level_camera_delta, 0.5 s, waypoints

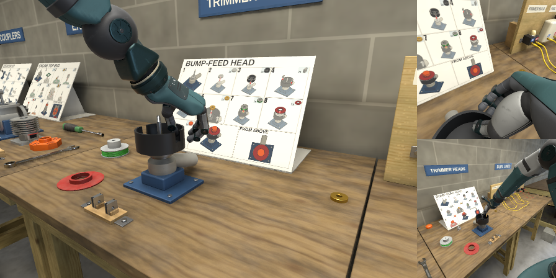R -55 144 538, -13 84 52, 99 16 0, 16, tips 15 31 125, 21 63 125, 4 62 125. Base. Camera 263, -1 29 96, 100 2 0

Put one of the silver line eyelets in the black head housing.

R500435500500500500501t500500500i500500500m500500500 B500500500
